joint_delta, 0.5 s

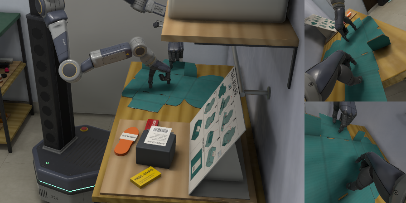R joints 28 39 -62 85 44 -67 -16, 518 -33 27, 0 0 -100, 62 78 0, 52, tips 15 1 125, 15 92 126, 6 44 74, -10 41 66, -22 39 59. L joints 61 56 -87 86 85 -64 -53, 483 187 27, 1 -1 -100, -35 94 -2, 28, tips 16 -17 125, 16 -76 127, 6 -44 72, -10 -40 63, -21 -39 58. Torso joints 551. Base. Camera 1251 -1683 985, -37 78 -50, 90 43 1

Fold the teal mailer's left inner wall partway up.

R501499500501499500499501t499499500i500500500m500500500r500500500l500500500 L555476516511534497431490t499495499i499508499m500500503r500500503l500500502
